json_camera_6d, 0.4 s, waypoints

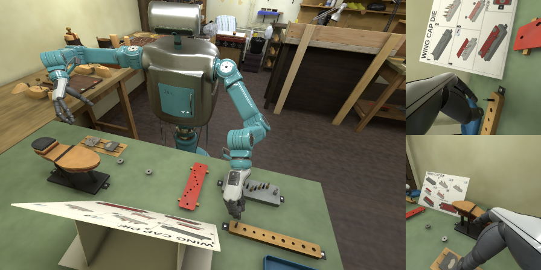R -481 -93 718, 52 70 49, -17 65 -74, 96, tips 15 -12 123, 21 106 124, 4 106 125. L 115 238 560, 33 88 34, 52 -47 72, 7, tips 16 -31 124, 16 -62 125, 6 -43 74. Base. Camera 1478, 6 -75 -66
{"right": {"position": [-0.481, -0.093, 0.718], "rotation": [0.838, -0.300, -0.455, -0.170, 0.649, -0.741], "gripper": 0.096, "thumb": [0.015, -0.012, 0.123], "index": [0.021, 0.106, 0.124], "middle": [0.004, 0.106, 0.125]}, "left": {"position": [0.115, 0.238, 0.560], "rotation": [-0.790, 0.062, 0.610, 0.515, -0.472, 0.715], "gripper": 0.007, "thumb": [0.016, -0.031, 0.124], "index": [0.016, -0.062, 0.125], "middle": [0.006, -0.043, 0.074]}, "base": [0.000, 0.000, 0.000]}

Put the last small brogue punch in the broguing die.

{"right": {"position": [-0.481, -0.093, 0.718], "rotation": [0.838, -0.301, -0.455, -0.169, 0.649, -0.742], "gripper": 0.096, "thumb": [0.015, -0.012, 0.123], "index": [0.021, 0.106, 0.124], "middle": [0.004, 0.106, 0.125]}, "left": {"position": [0.106, 0.277, 0.569], "rotation": [-0.799, 0.085, 0.596, 0.492, -0.478, 0.728], "gripper": 0.007, "thumb": [0.016, -0.031, 0.124], "index": [0.016, -0.062, 0.125], "middle": [0.006, -0.043, 0.074]}, "base": [0.000, 0.000, 0.000]}
